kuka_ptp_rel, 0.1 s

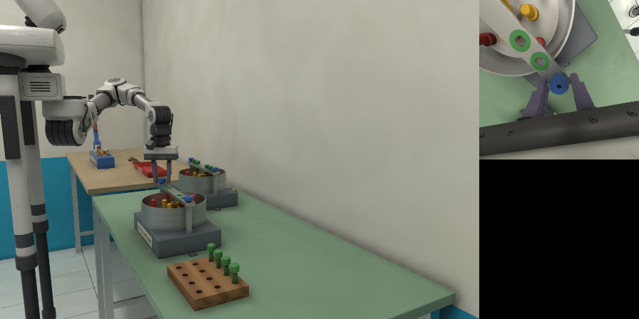R joints -65 110 88 142 76 75 -146, 535 -44 988, 0 -1 -100, -94 34 0, 35. Torso joints 688. Base. Camera 322 -1365 1290, 35 92 -17, 94 -35 1

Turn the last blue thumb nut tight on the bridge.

GRIP(16.1)
